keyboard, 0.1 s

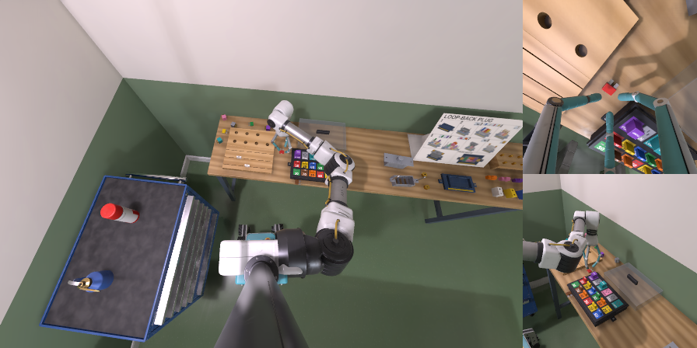R 131 1044 567, 10 98 -18, 99 -8 7, 37, tips 0 -25 200, 21 12 199, -21 12 199. Base. Camera 1094, 0 93 36, 100 0 0

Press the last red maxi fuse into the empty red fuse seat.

> a1 r2 s2 k2 e8 l1 z6
